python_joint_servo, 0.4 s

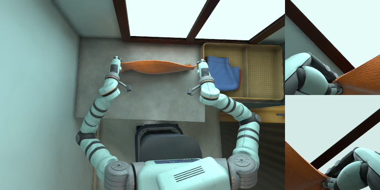R joints 40 38 -33 126 33 -104 84, 535 -156 983, 47 -6 -88, 88 1 47, 0, tips 13 32 104, 18 41 105, 4 38 105. L joints 30 40 -10 119 45 -80 57, 565 233 984, 44 -12 -89, -89 5 -44, 0, tips 12 -31 105, 18 -42 106, 4 -40 106. Torso joints 243. Base. Camera 280 139 1989, 11 -1 -99, -5 -100 0
right.servo_j([0.700, 0.664, -0.569, 2.196, 0.570, -1.815, 1.473])
right.gripper.move(0.000)
right.move_thumb(0.013, 0.032, 0.104)
right.move_index(0.018, 0.041, 0.105)
right.move_middle(0.004, 0.038, 0.105)
left.servo_j([0.522, 0.701, -0.180, 2.074, 0.780, -1.393, 0.992])
left.gripper.move(0.000)
left.move_thumb(0.012, -0.031, 0.105)
left.move_index(0.018, -0.042, 0.106)
left.move_middle(0.004, -0.040, 0.106)
torso.move(0.243)
base.move(0.000, 0.000, 0.000)

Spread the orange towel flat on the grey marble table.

right.servo_j([0.579, 0.699, -0.594, 2.320, 0.543, -1.788, 1.479])
right.move_thumb(0.017, 0.066, 0.085)
right.move_index(0.015, 0.018, 0.091)
right.move_middle(0.005, 0.026, 0.098)
left.servo_j([0.368, 0.727, -0.160, 2.195, 0.778, -1.357, 0.987])
left.move_thumb(0.018, -0.069, 0.084)
left.move_index(0.015, -0.018, 0.092)
left.move_middle(0.005, -0.027, 0.098)
